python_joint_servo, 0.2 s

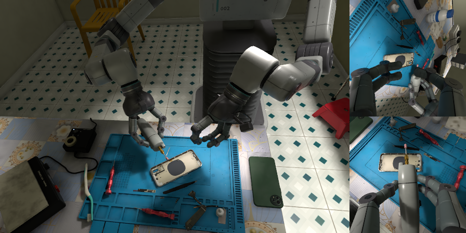R joints 43 53 -20 97 -112 72 -109, 669 -295 84, 44 33 -84, 60 -80 0, 33, tips 0 -25 145, 12 25 146, -12 25 146. L joints 65 -4 -32 73 -147 78 -16, 719 -145 132, 38 -50 -78, 47 -62 63, 20, tips 0 19 129, 12 -18 131, -12 -18 131. Torso joints 122. Camera 1077 -134 632, -67 -14 -73, -12 99 -8
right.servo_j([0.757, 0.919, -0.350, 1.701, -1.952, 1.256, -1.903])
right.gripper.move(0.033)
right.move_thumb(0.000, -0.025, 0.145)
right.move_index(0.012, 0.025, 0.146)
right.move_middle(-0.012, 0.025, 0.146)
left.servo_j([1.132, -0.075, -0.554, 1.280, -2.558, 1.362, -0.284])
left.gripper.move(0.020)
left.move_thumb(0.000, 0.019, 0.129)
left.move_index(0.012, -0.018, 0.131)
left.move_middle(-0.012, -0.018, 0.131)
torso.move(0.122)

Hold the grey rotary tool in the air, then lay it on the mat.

right.servo_j([0.764, 0.920, -0.364, 1.799, -1.983, 1.290, -1.792])
right.gripper.move(0.018)
right.move_thumb(0.000, 0.003, 0.133)
right.move_index(0.012, 0.002, 0.138)
right.move_middle(-0.012, 0.002, 0.139)
left.servo_j([1.130, -0.076, -0.554, 1.277, -2.558, 1.359, -0.285])
left.gripper.move(0.021)
